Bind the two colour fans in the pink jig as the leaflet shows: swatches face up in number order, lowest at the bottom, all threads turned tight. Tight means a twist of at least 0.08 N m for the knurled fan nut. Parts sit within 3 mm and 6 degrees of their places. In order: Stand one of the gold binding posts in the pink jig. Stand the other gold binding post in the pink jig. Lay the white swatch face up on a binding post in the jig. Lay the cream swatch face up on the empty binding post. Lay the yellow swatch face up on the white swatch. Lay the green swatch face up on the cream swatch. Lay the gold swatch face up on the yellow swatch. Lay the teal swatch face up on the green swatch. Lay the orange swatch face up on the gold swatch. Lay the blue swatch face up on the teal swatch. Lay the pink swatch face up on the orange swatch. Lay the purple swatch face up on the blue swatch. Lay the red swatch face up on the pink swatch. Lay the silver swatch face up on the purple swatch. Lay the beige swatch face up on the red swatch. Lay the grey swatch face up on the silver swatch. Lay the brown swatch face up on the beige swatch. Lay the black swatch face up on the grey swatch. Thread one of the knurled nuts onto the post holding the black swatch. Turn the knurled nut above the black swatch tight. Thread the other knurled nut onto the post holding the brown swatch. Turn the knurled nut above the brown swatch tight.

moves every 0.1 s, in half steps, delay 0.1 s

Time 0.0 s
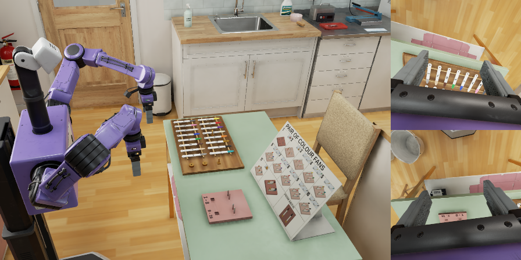C533 R444714511500600500472500596094e432637430 L444720608500600500472500596094e364654632

hold
B504500497
B516500488
B531499476
B544499465
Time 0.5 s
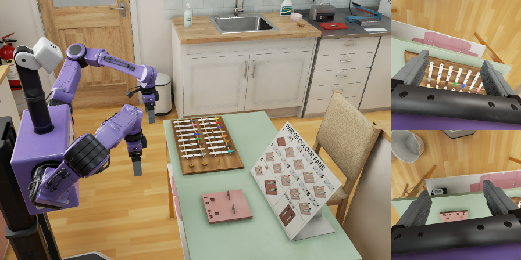C533 R446713510501600500474500597094e434637430 L449719607501600500474500597094e368654632

L514506498 B553498458
B558498454
R501500496 B559497453
B555498457
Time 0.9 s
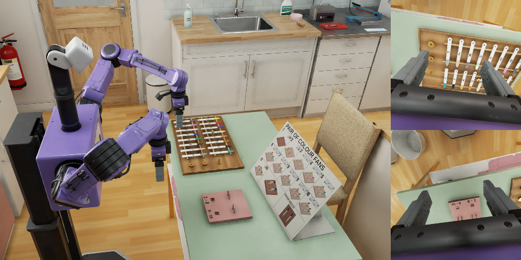C533 R470714503500600500486500599094e445637426 L485720599500600500487500599094e404654635

B546498464
B533499474
B519499486
R489496502 L489496502
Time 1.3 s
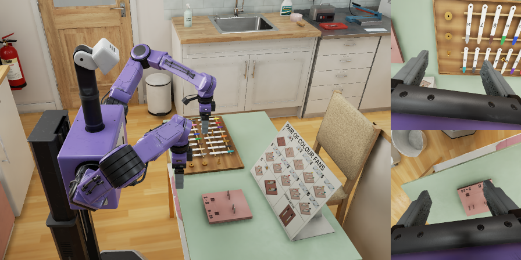C533 R488714495499600500497500600094e455637420 L512720589499600500497500600094e440653632

hold
hold
hold
hold
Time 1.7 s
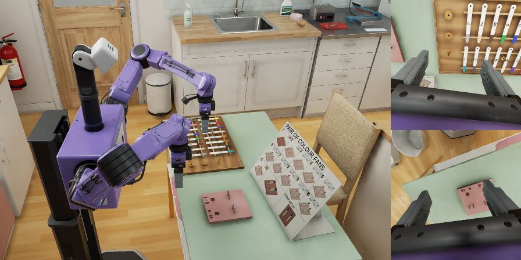C533 R486713496500600500496500600094e456637421 L510720590500600500496500600094e439654633

hold
hold
hold
hold
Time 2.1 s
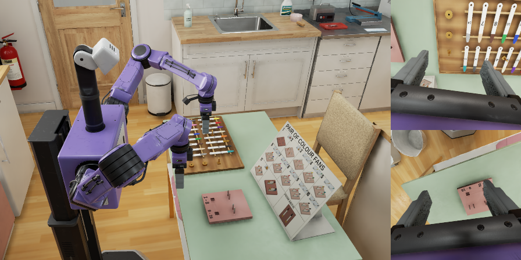C533 R487714496500600500496500600094e456637421 L511720590500600500497500600094e440654633

hold
hold
R504500474500506500500 L504510521500500500460
R509500449500512500500 L509520544500502500460
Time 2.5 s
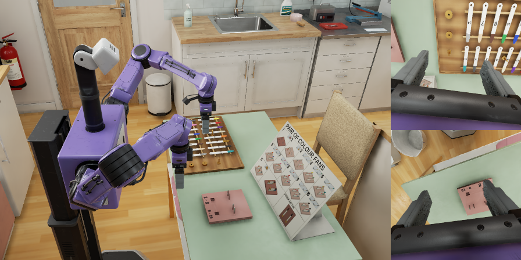C533 R487714494500600500497500600094e455637420 L511720591500600500497500600093e439654633

R514500421500524500500 L514534571500508500460
R518500408500534500500e459528430 L519542589500518500466
R520498398500542500500e463546419 L521548599500524500500
R520498396500544500500e470566416 L522550605500528500500
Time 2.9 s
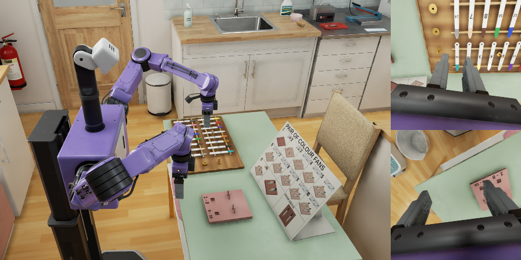C533 R490714479500600501516499599094e448643407 L515727606500600499506501600028e438661638

R520500396498544500500e474578416 L522550605502530500500
R520502396498544502500e472584426 L522550605502530498500
R521502394498544502500e469586434 L522550605502530498500
R521500394498544502500e467584444 L522552605502530498500
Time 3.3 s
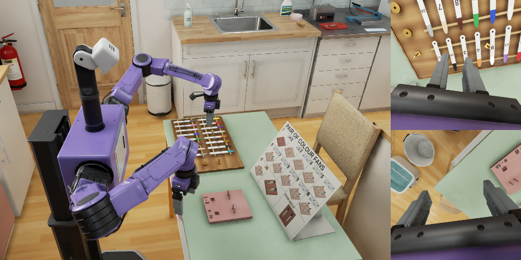C533 R493714459500600501543499590094e442658392 L519737625500600500524501597028e437670641

R520500398498542500500e466580451 L521556601502530500500
R519500404498538500500e468572462 L520562593500530500500
R516500422498528500500e478556476 L516572574500528500500
R512500441496516501500e487542483 L511576551500524498500
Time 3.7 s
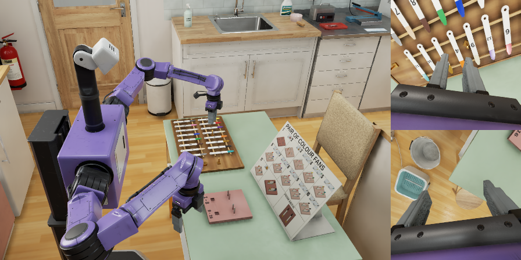C533 R496714444500600501562499579094e437669386 L522746641499600499540501592028e440673641

R508500467e495520493 L507568528502516498500
R503500484498502500500 L504552513
L502530502
hold
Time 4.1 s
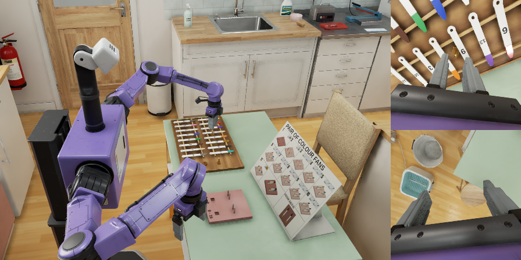C533 R497714438500600500565500576094e435675384 L523758646499600500548501587028e444677641

hold
hold
hold
L500526500500508500500
L500546500500514500500
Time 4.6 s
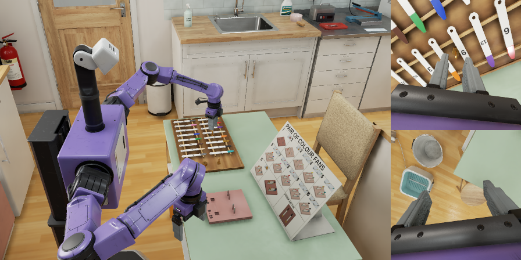C533 R497714438500600500565500576094e435675384 L523759646500600500548500587028e444678641

L500546500
L500524500
L500508500
hold
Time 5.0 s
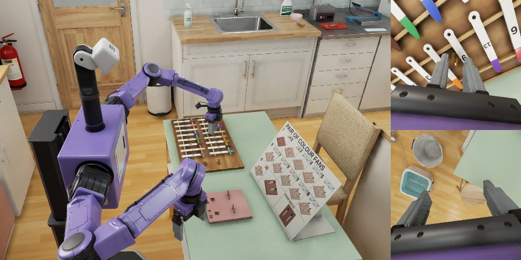C533 R497714438500600500565500576094e435675384 L523766646499600500554500584028e446680640

hold
L500498500500500500472
hold
hold
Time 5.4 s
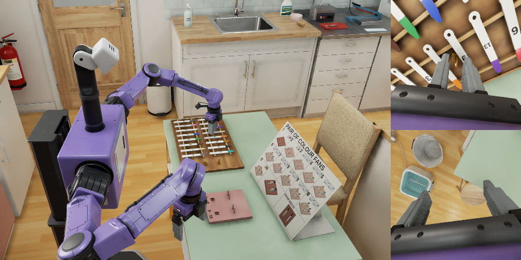C533 R497714438500600500565500576094e435675384 L523766646500600500554500584011e446680640

L500500500
R500500500
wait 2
L499498494
L498496487
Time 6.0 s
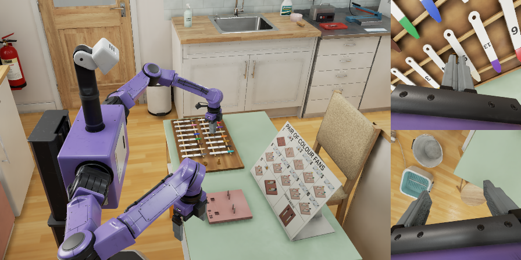C533 R497714438500600500565500576094e435675384 L523766646499600500554500584004e446680640

L498492489
L497486493
L498478500
L500468498
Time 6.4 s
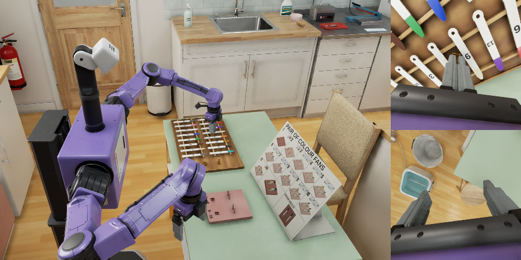C533 R497714438500600500565500576094e435675384 L523764644500600500554500584004e445679640

L500454490
L501446474e485488504
L500454439500494500500e492486501
L500472405500488500500e503482494
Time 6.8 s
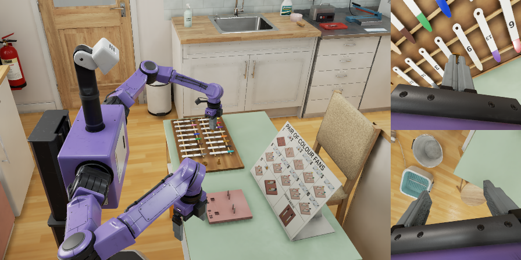C533 R497714438500600500565500576094e435675384 L523756641500600500554500584004e443677641

L503488381500482500500e517476487
L502496374500480500500e525476482
L502500372498480500500
L500500372498480500500
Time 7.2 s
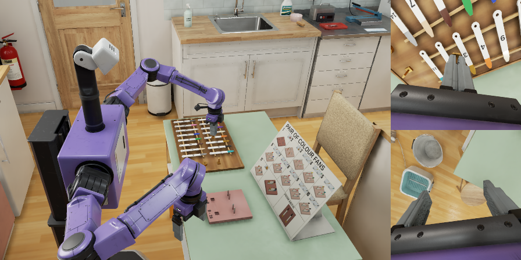C533 R497714438500600500565500576094e435675384 L523753617500600501542499591004e446672638

L500500372498480502500
L502500372498480502500e550468456
L502500372498480500500e551472452
L502502372498478500500e552474446
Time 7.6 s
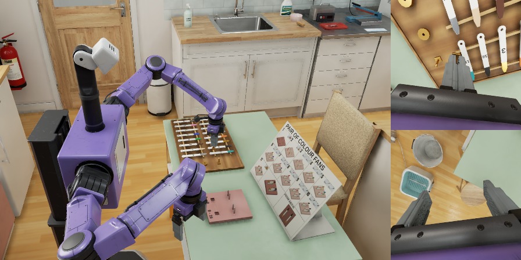C533 R497714438500600500565500576094e435675384 L523754593499600501530500595004e455666630

L502500372498478500500e553472438
L502500372498480500500e554474432
L502498372500480500500e553476426
L502500372500480500500e553480420
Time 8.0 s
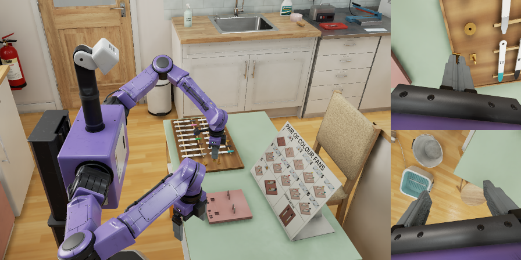C533 R497714438500600500565500576094e435675384 L523754573500600500519500598004e463662621

L502500372498480500500e550484413
L502500372498480500500e544488412
L502498372498480500500e540492410
L502498374498480498500e535496407
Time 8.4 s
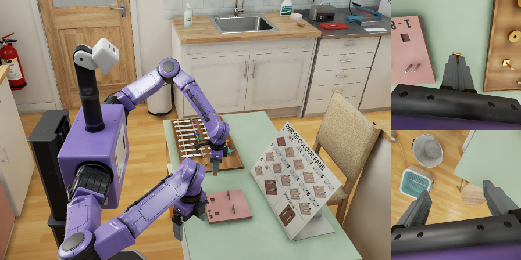C533 R497714438500600500565500576094e435675384 L523754549499600501505500600004e472658605

L502500372498480498500e531500402
L502500372498480500500e526504399
L502498372498480500500e522510398
L503502377498480500500e518518400
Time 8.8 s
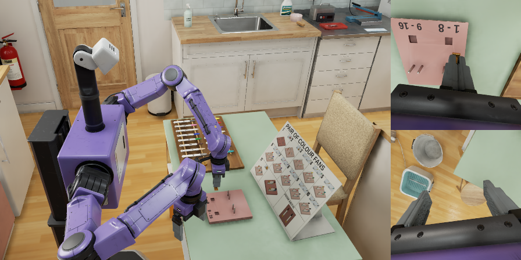C533 R497714438500600500565500576094e435675384 L523754523499600500491500600004e479658582

L502514387498484498500e514526407
L502528407500488498500e512534419
L502538440
L503538470498496500500
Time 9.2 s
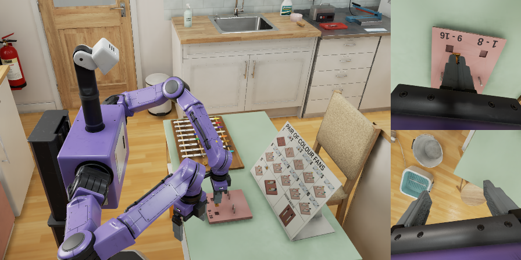C533 R497714438500600500565500576094e435675384 L523757506499600501483499598004e481662569

L503526492
hold
hold
hold
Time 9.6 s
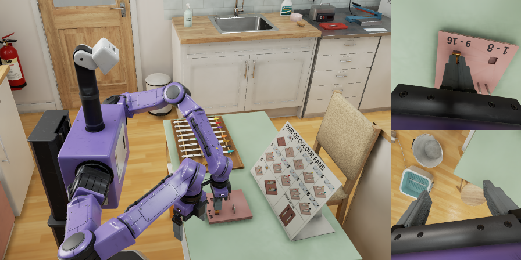C533 R497714438500600500565500576094e435675384 L523761504500600500482500598004e482666565

hold
L500508502500506500500
L500514502500512500500
L500516502
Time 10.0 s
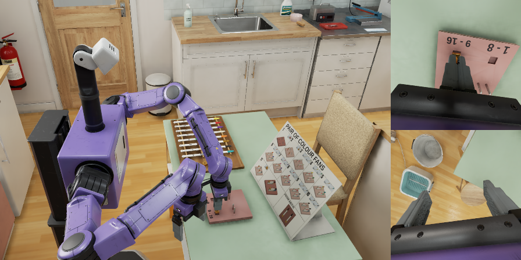C533 R497714438500600500565500576094e435675384 L523762504500600500484500599004e482666565

L500512500
L500510500
L500510500
L500508502
